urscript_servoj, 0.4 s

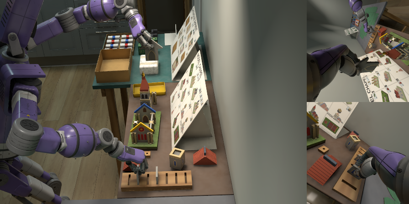R joints 94 111 -103 122 -146 34 -109, 337 -497 67, 7 0 -100, 90 -43 6, 1, tips 14 38 124, 23 54 126, 4 53 125, -10 34 65. L joints 126 3 -78 48 122 -65 -93, 612 -144 381, 54 -34 -77, 54 84 1, 1, tips 16 -38 124, 23 -54 125, 9 -54 125, -9 -34 65. Torso joints 454. Base. Camera -103 -1550 1166, 37 74 -57, 87 -49 -7
servoj([1.6431, 1.9357, -1.7969, 2.1303, -2.5443, 0.5963, -1.8978]) # right
rq_move(253) # right
set_thumb([0.014, 0.038, 0.124]) # right
set_index([0.023, 0.054, 0.126]) # right
set_middle([0.004, 0.053, 0.125]) # right
set_ring([-0.010, 0.034, 0.065]) # right
servoj([2.1966, 0.0560, -1.3653, 0.8344, 2.1301, -1.1389, -1.6213]) # left
rq_move(253) # left
set_thumb([0.016, -0.038, 0.124]) # left
set_index([0.023, -0.054, 0.125]) # left
set_middle([0.009, -0.054, 0.125]) # left
set_ring([-0.009, -0.034, 0.065]) # left
set_torso([0.454])
set_base([0.000, 0.000, 0.0000])

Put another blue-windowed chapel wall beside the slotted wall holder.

servoj([1.6638, 1.9161, -1.8555, 2.1182, -2.6342, 0.5886, -1.8284]) # right
rq_move(255) # right
set_thumb([0.019, 0.066, 0.111]) # right
set_index([0.020, 0.040, 0.120]) # right
set_middle([0.005, 0.039, 0.118]) # right
rq_move(255) # left
set_thumb([0.019, -0.065, 0.111]) # left
set_index([0.021, -0.041, 0.119]) # left
set_middle([0.006, -0.041, 0.118]) # left
